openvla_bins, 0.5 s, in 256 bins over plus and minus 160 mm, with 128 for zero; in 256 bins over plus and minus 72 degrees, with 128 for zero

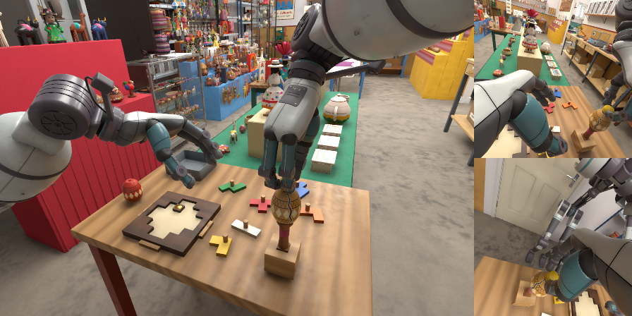R 93 35 455, 3 88 48, -65 38 -66, 18, tips 22 37 153, 34 74 154, 9 77 154. L -75 16 515, 68 73 9, -37 44 -81, 82, tips 21 -7 153, 33 -109 155, 9 -109 154. Base. Camera 470, -4 -89 -46

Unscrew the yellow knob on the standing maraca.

129 128 128 125 40 81 6 128 128 128 128 128 128 128 128 128 128 128 128 128 128 128 177 128 128 128 128 128 128 128 128 128 128 128 128
